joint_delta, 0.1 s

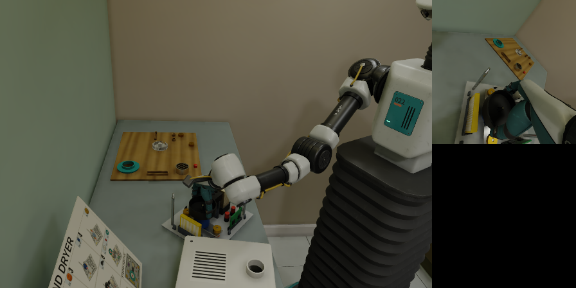R joints 47 -10 46 -43 -101 99, 578 -235 95, -1 1 -100, -11 -99 -1, 79, tips 15 2 125, 24 96 126, 6 96 125, -10 43 56, -22 41 51. Torso joints 433. Base. Camera 1013 452 761, -49 -73 -48, -85 52 8

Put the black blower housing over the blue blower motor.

R497500493501507506485t501537497i499481501m500482499r500500500l500500500 B500500500
